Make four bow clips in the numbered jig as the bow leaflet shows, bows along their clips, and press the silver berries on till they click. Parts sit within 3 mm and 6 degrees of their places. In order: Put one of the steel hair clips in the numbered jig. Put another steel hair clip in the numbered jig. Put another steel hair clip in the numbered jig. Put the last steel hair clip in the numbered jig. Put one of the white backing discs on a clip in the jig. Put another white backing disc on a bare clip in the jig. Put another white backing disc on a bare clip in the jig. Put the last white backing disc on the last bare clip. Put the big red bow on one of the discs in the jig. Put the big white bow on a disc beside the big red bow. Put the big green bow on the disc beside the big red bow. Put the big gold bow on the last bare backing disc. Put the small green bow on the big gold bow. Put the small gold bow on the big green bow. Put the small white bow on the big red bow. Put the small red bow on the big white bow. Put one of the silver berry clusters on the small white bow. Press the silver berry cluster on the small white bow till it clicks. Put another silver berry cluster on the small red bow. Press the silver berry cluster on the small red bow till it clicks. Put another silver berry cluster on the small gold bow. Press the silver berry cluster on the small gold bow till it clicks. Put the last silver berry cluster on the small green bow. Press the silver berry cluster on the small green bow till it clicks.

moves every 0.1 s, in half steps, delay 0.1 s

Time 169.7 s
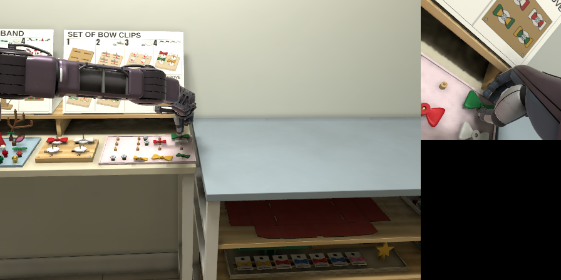C523 R476639594499599517501483599019t513523604i520555605m506555605r492534555l482533550e460575505

R497512503489500499500
R497510503486500499500
R497508503487500497500
R497504500490500498500
hold
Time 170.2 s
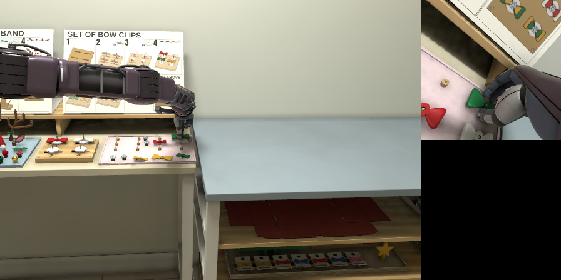C523 R476642594500600507500493600019t513523604i520555605m506555605r492534555l482533550e456576510

R499498498
hold
hold
Rt500504500i500495500m500494500
hold
Rt500504500i500495500m500494500
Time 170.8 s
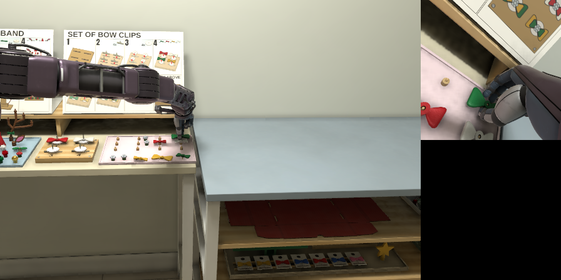C523 R476642594500600507500493600012t513526604i520551605m506551606r492534555l482533550e456576510

Rt500504500i500495500m500494500
Rt500501500i499499500m500498499
Rt500503499i499499499r500500499l500500499
R497492497r500500498l500500498
R498480494
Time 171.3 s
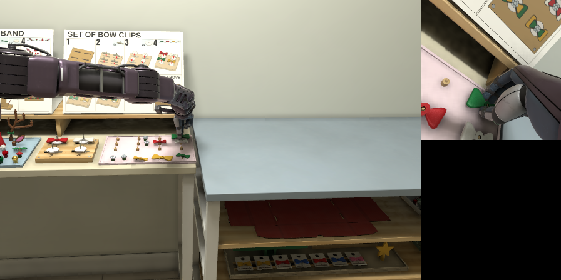C523 R476641594500600507500493600010t513527604i520550605m506549606r492534554l482533549e456575510

R498470488t500502499
R500470482
R500478482
hold
hold
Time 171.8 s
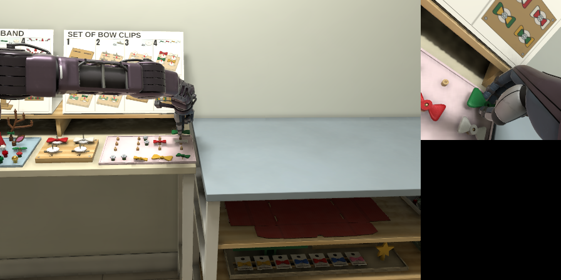C523 R477636591500600507500493600010t513527604i520550605m506549605r492534553l482533548e460570506

hold
R475494492
R449492482e516458482
R423490470502500499500e521440478
R405490464e518446475
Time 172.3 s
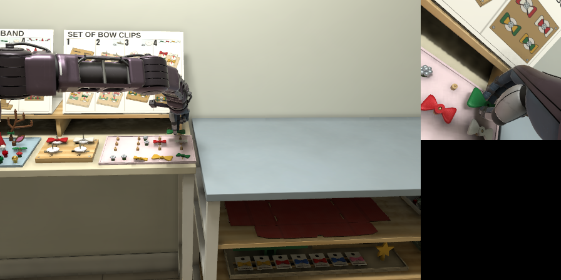C523 R469635588501600507500493600010t513527604i520550605m506549605r492534553l482533548e463564503

R394492460e519474466
R391490462
R393492461500500500500
R393488464
R393490464503498500500
